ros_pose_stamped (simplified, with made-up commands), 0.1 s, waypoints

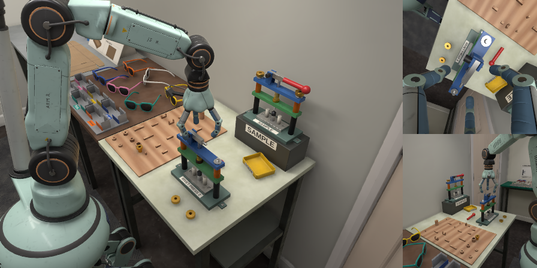R 349 -153 233, 0 0 -100, 100 0 0, 82, tips 0 -49 147, 43 25 147, -42 24 146. Base. Camera -127 -754 813, 50 61 -61, 78 -63 0
pose: {position: {x: 0.3492, y: -0.1533, z: 0.2326}, orientation: {x: 0.708, y: 0.707, z: -0.003, w: 0.001}}
gripper: {position: 0.0819}
thumb: {thumb_x: 0.0000, thumb_y: -0.0488, thumb_z: 0.1466}
index: {index_x: 0.0426, index_y: 0.0248, index_z: 0.1466}
middle: {middle_x: -0.0422, middle_y: 0.0245, middle_z: 0.1462}
base: {forward: 0.0000, left: 0.0000, turn_left: 0.000}

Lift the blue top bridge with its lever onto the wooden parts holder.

pose: {position: {x: 0.3492, y: -0.1534, z: 0.2022}, orientation: {x: 0.707, y: 0.707, z: -0.002, w: 0.001}}
gripper: {position: 0.0827}
thumb: {thumb_x: 0.0000, thumb_y: -0.0482, thumb_z: 0.1466}
index: {index_x: 0.0433, index_y: 0.0250, index_z: 0.1466}
middle: {middle_x: -0.0419, middle_y: 0.0241, middle_z: 0.1462}
base: {forward: -0.0002, left: -0.0001, turn_left: 0.000}
